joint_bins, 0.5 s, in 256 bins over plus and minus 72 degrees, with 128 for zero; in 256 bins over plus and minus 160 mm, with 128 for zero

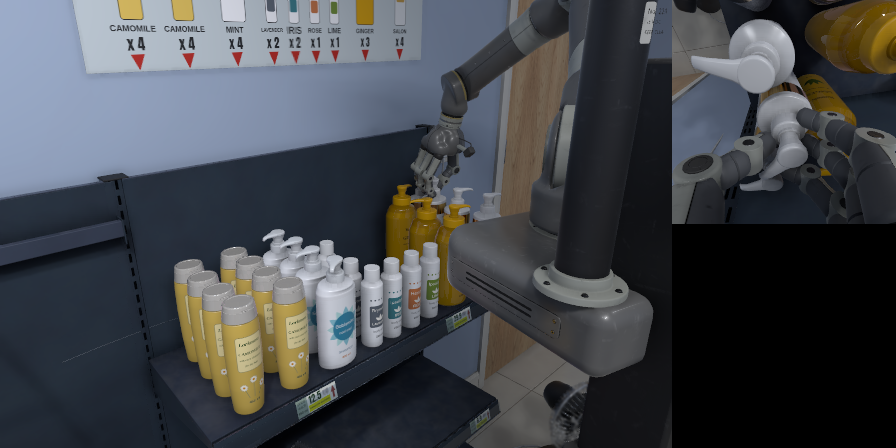R joints 51 51 46 88 -50 53 -105, 702 -202 254, 24 7 -97, -7 100 6, 24, tips 0 -21 174, 30 21 178, 0 26 179, -30 6 173. Torso joints 891. Base. Camera -368 568 601, 86 -38 -33, -41 -91 -3

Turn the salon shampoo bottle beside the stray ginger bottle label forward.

129 126 130 127 129 132 123 15 128 128 128 128 128 128 128 128 128 128 128 128 128 128 128 128
